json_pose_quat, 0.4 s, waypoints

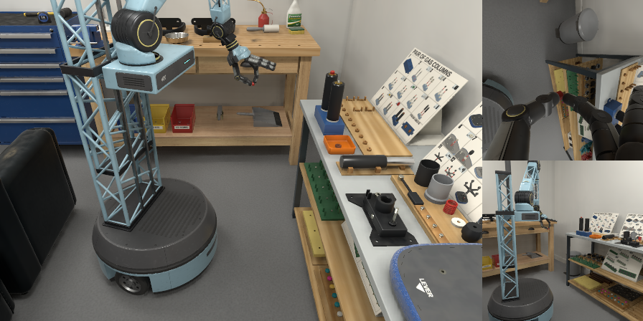R 370 460 847, 51 6 -86, 85 9 52, 4, tips 0 -18 175, 30 123 158, 0 10 178, -30 125 157. Base. Camera 778 -1131 1450, -23 80 -55, 96 28 1
{"arm": {"position": [0.370, 0.460, 0.847], "rotation": [0.176, 0.644, 0.717, 0.202], "gripper": 0.004, "thumb": [0.000, -0.018, 0.175], "index": [0.030, 0.123, 0.158], "middle": [0.000, 0.010, 0.178], "ring": [-0.030, 0.125, 0.157]}, "base": [0.000, 0.000, 0.000]}

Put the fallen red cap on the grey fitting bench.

{"arm": {"gripper": 0.000, "thumb": [0.000, -0.015, 0.174], "index": [0.030, 0.126, 0.156], "middle": [0.000, 0.006, 0.176]}, "base": [0.042, 0.000, -0.002]}
